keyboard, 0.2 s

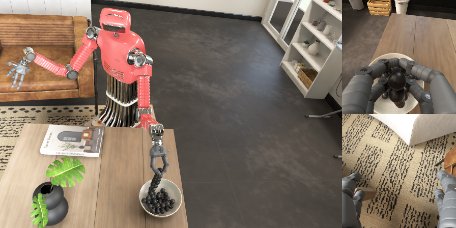R -921 1263 1602, -49 81 -32, -55 0 84, 126, tips 18 -74 147, 18 74 147, -18 74 147, -18 -74 147. L 133 1228 916, 20 62 -76, -97 0 -25, 0, tips 19 6 144, 18 -6 145, -18 -9 144, -18 4 145. Camera 1488, 10 65 75, 99 -16 0

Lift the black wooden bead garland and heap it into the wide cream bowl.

L> d23 f35 w10 i2 z3 thumb 0 5 1 index 0 -5 2 middle 0 -4 2 ring 0 4 2
